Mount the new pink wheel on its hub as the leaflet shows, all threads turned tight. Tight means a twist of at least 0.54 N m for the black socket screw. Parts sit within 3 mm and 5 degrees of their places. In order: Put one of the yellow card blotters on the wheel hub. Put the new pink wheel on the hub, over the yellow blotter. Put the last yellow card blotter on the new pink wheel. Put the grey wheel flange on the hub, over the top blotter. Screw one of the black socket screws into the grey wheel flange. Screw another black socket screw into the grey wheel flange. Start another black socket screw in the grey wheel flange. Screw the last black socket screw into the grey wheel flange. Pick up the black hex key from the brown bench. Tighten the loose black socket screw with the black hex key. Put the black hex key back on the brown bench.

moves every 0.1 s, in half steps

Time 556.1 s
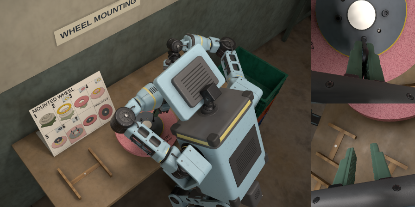C554 R550886558504584446403516518024e621856602 L524895510476597491463500593006e484833460

L495492449495518510500
L493498434495524512500
L495502439496524511500
L495504454497516508500
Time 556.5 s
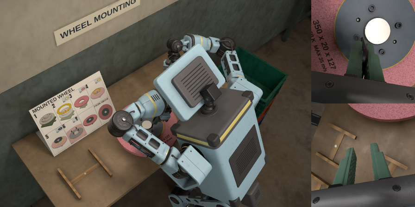C554 R550886558504584446403516518024e621856602 L523895497467594493479500598006e482831454

L498504476498508504500
hold
L500500500
hold
hold
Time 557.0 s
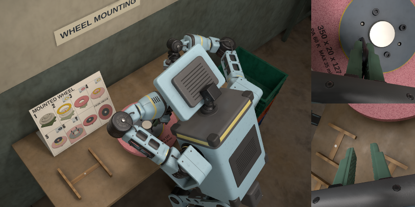C554 R550886558504584446403516518024e622856602 L522895495466594493481500598006e481831452

L502504499500502500500
L503508500500504500500e503498503
L501508502
L500506500
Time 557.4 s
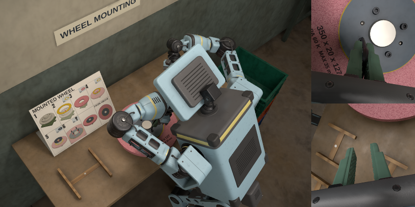C554 R550886558504584446403516518024e621856602 L523897495466594494483500598006e482831453

L500506500
L500506500
L500506500
L500506500
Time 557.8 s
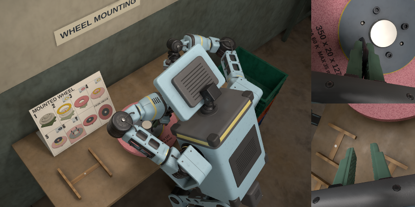C554 R550886558504584446403516518024e621856602 L523898495466594494483500598006e481831453

L500500500
hold
hold
hold
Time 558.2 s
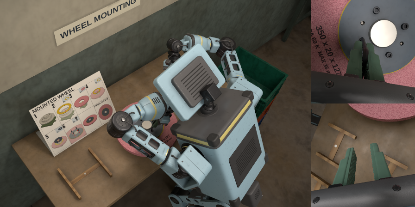C554 R550886558504584446403516518024e621856602 L523898495466594494483500598006e481831453

hold
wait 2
L504500502
L507502502
L507504502
